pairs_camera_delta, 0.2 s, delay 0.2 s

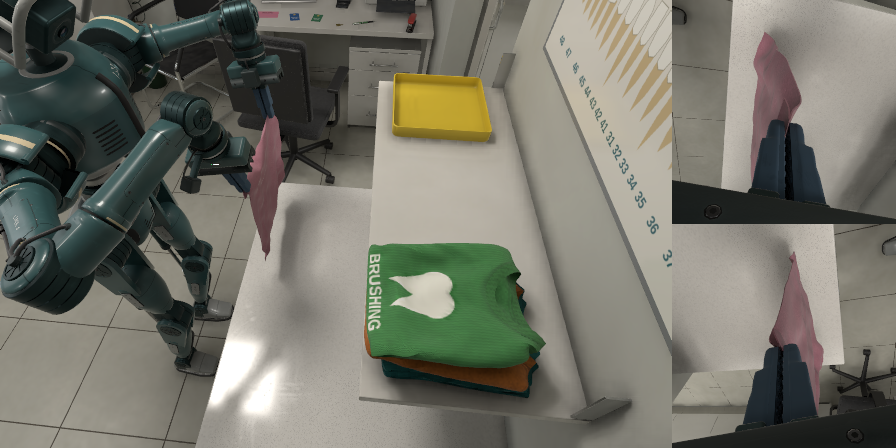R -187 -78 811, 22 45 86, -97 4 22, 2. L -162 -265 957, 18 76 62, 97 -4 -23, 2. Base. Camera 1813, 0 -62 -78

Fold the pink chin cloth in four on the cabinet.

R: rotation rx=+0.0 ry=+0.0 rz=-0.1 grip=-2 | L: position x=+0 y=+0 z=+0 rotation rx=+0.0 ry=+0.0 rz=-0.1 grip=-2 | base forward=+0 left=+0 turn_left=+0.0
